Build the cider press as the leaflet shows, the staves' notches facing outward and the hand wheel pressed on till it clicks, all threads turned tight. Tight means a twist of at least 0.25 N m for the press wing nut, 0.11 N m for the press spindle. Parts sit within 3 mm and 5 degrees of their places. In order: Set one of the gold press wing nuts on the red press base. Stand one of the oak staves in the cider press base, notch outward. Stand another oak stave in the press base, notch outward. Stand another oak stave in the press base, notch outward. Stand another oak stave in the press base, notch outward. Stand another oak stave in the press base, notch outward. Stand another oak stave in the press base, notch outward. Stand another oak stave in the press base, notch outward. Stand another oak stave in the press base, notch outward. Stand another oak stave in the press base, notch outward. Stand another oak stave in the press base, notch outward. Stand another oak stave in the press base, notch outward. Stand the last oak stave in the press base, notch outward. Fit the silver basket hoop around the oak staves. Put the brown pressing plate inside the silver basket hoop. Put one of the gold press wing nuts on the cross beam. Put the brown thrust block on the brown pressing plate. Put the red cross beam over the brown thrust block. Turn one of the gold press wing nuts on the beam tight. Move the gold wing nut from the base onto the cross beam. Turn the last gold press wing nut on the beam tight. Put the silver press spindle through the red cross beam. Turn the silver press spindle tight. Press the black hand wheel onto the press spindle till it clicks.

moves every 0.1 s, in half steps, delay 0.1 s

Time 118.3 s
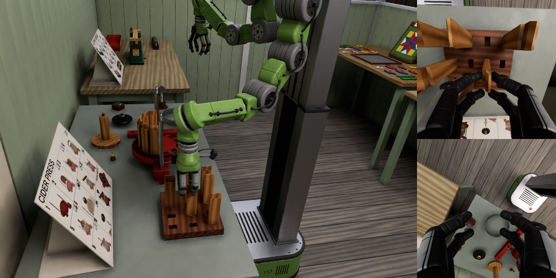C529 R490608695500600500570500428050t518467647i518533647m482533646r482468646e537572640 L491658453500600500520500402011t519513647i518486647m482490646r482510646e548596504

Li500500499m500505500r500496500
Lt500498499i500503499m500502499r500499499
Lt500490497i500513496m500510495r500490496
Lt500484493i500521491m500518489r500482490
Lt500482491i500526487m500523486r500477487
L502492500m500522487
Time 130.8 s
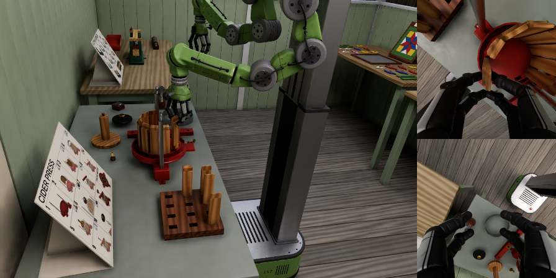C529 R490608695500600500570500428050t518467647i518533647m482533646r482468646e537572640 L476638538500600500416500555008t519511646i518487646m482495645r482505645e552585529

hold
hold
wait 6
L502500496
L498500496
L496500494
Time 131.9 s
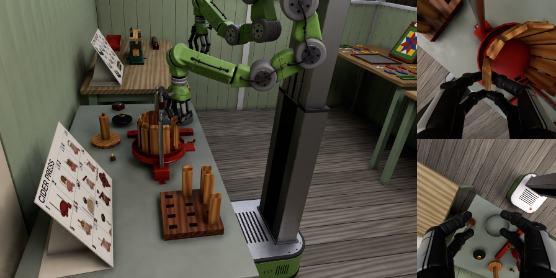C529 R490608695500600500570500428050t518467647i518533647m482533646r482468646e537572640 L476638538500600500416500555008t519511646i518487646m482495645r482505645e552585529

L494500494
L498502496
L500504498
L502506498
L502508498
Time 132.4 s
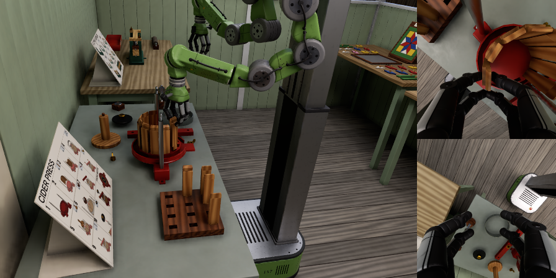C529 R490608695500600500570500428050t518467647i518533647m482533646r482468646e537572640 L474639537500600500416500555008t519511646i518487646m482495645r482505645e551586529

L502510498
L502510500
L502510500
L502508498
L504510498
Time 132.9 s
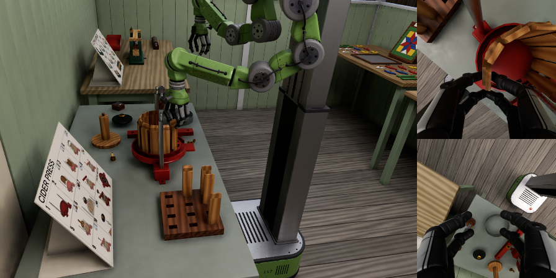C529 R490608695500600500570500428050t518467647i518533647m482533646r482468646e537572640 L474642537500600500416500555008t519511646i518487646m482495645r482505645e551587529

L504510498
L502510500
L502508498
L502506498
hold
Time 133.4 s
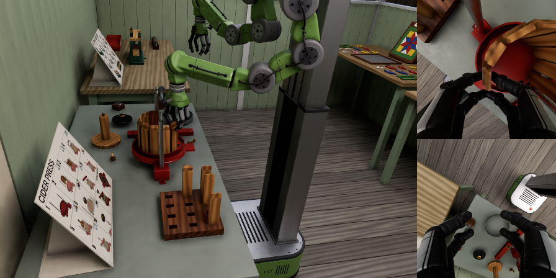C529 R490608695500600500570500428050t518467647i518533647m482533646r482468646e537572640 L474645537500600500416500555008t519511646i518487646m482495645r482505645e551588529

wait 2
Lt500491497i500513495m500511495r500489495
Lt500499500i500501500m500501500r500499500
L502498500t500501500i500499500m500499500r500501500
L504498500t500501500i500499500m500499500r500501500
L504496498t500502499i500499499m500498499r500502499
L502492498t500502499i500498499m500498499r500502499
L502468498t500507499i500493499m500491500r500510500
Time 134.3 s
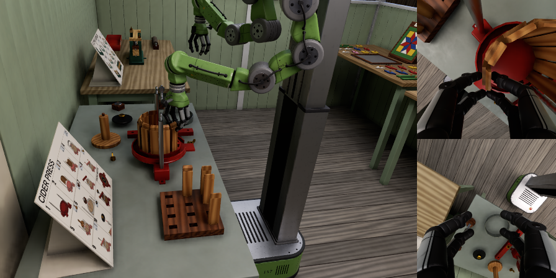C529 R490608695500600500570500428050t518467647i518533647m482533646r482468646e537572640 L475645537500600500416500555013t519514647i518485647m482492646r482507646e551588529

L502444498t500505500i500494500m500490501r500510501
L502438496i500497501
L506448490500494500500i500501501r500504501
L519468465500474498500m500498501
L530488435500452498500r500502500
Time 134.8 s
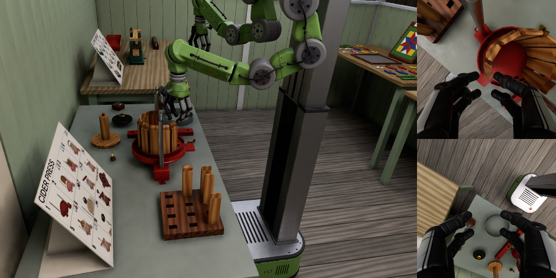C529 R490608695500600500570500428050t518467647i518533647m482533646r482468646e537572640 L475634536499600500416500554024t519519646i518479646m482482646r482517646e551584528

L545506401500428500500r500501500
L552514378500412500500
L558518366500404498500
L554520364498402498500
L554520362498400498500
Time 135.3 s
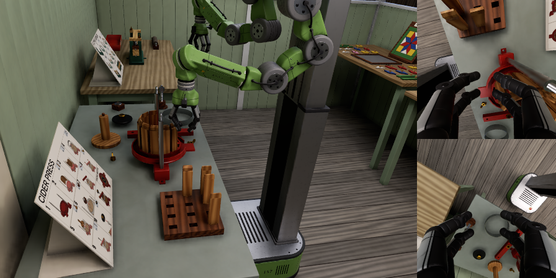C529 R490608695500600500570500428050t518467647i518533647m482533646r482468646e537572640 L485634512500600501400500494023t519520646i518481647m482481647r482519646e560586524

L552520362498400500500
L550518362498402500500
L550520360498402498500
L550518358498400498500
L548518361498402498500
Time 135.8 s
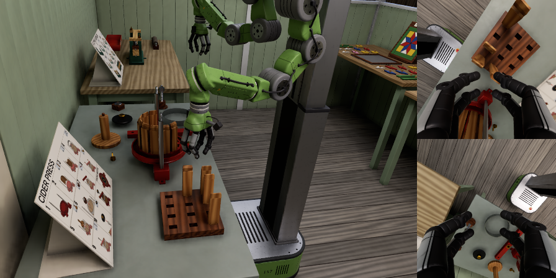C529 R490608695500600500570500428050t518467647i518533647m482533646r482468646e537572640 L498639477500600501441501419023t519520646i518481647m482481647r482519646e561591519

L546518371498406498500
L540520383498416500500
L531522413496438500500
L520528445496460500500
L509540476
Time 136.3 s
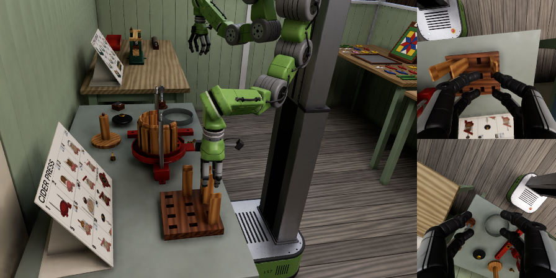C529 R490608695500600500570500428050t518467647i518533647m482533646r482468646e537572640 L509645447500600501513501401023t519520646i518481647m482481647r482519646e556592506

L504550492498494500500
L502552500
L500544502
L500526502
hold
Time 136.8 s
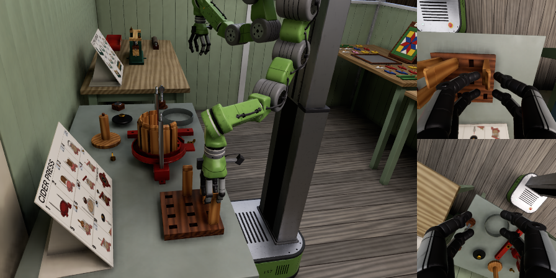C529 R490608695500600500570500428050t518467647i518533647m482533646r482468646e537572640 L510656444500600500521500402023t519520646i518481647m482481647r482519646e556595505

hold
hold
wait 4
L502500502
hold
hold
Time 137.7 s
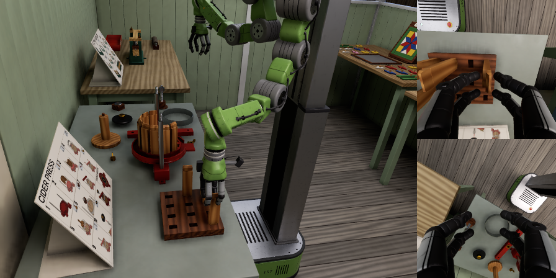C529 R490608695500600500570500428050t518467647i518533647m482533646r482468646e537572640 L510658444500600500521500402023t519520646i518481647m482481647r482519646e556596505

hold
L500498500
L498498500t500498500i500503500m500504500r500498500
Lt500496500i500505500m500506500r500496500
Li500505500r500496500
Lt500496500i500505500m500506499r500495500
Lt500496500i500505500m500506499r500495500
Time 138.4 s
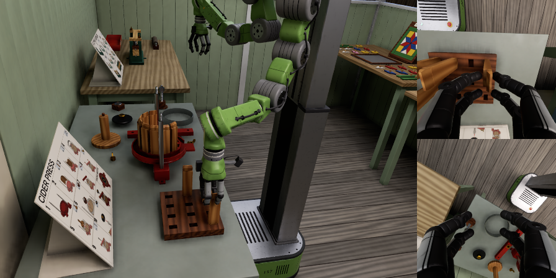C529 R490608695500600500570500428050t518467647i518533647m482533646r482468646e537572640 L509658444500600500521500402015t519516646i518485647m482486647r482516646e556596505

Lt500496500i500505500m500506500r500495500
Lt500501500i500500499r500495500
Li500500499m500505500r500495500
Lr500495500
Lr500495500
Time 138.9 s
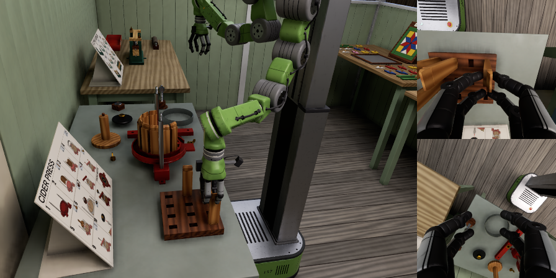C529 R490608695500600500570500428050t518467647i518533647m482533646r482468646e537572640 L509657444500600500521500402013t519515647i518486647m482493647r482509647e556596505

Lt500493498i500510497m500509496r500492496
Lt500487495i500519492m500518491r500483491
L502496500t500482492i500525487m500525485r500477486
L502474500i500523488
L500450502i500523488
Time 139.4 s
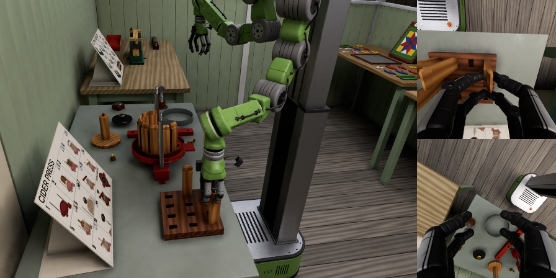C529 R490608695500600500570500428050t518467647i518533647m482533646r482468646e537572640 L509657444500600500521500402008t519513646i518489646m482496646r482506646e556596505

L494426506500506500500
L484414514500514500500
L463402533500530498500
L446398556502544498500
L436402578502556500500
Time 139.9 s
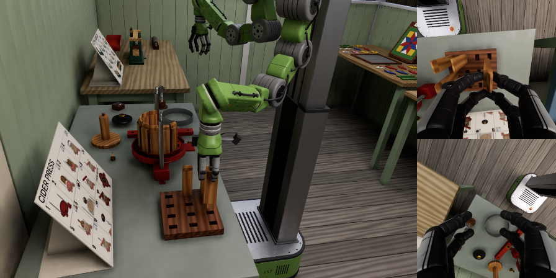C529 R490608695500600500570500428050t518467647i518533647m482533646r482468646e537572640 L504637448500600499507499400008t519513646i518489646m482496646r482506646e554591506

L439414596502562500500
L447428612502566498500
L456444623502566498500
L466462635502564500500
L474480639502562500500
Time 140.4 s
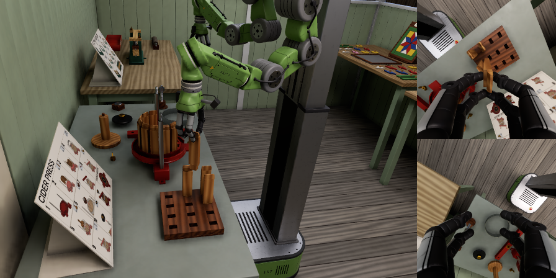C529 R490608695500600500570500428050t518467647i518533647m482533646r482468646e537572640 L490618475500600499454499411008t519513646i518489646m482496646r482506646e552581513

L482498641502560500500
L488514640502560500500
L492526640504558500500
L496536638504554500500
L496544636502552500500
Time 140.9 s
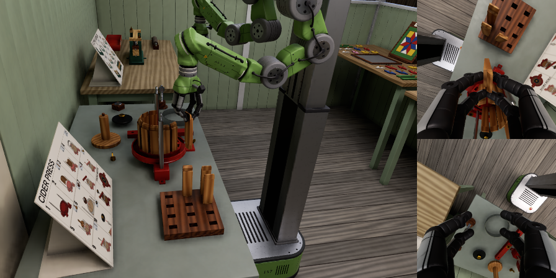C529 R490608695500600500570500428050t518467647i518533647m482533646r482468646e537572640 L486620510500600499416500445008t519513646i518489646m482496646r482506646e557581523

L496548634502552500500
L490550626502552500500
L485550614502550500500
L475546591502544500500
L468540565504538500500
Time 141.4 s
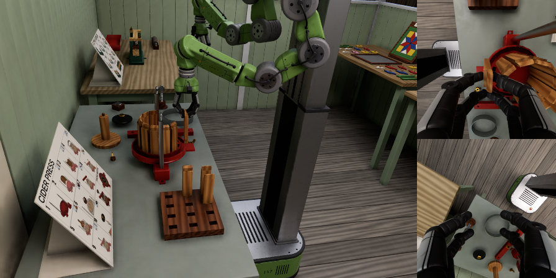C529 R490608695500600500570500428050t518467647i518533647m482533646r482468646e537572640 L482634544501600499400501490008t519513646i518489646m482496646r482506646e555588530

L467528535504528502500
L474518515502520502500
L486508502
hold
hold
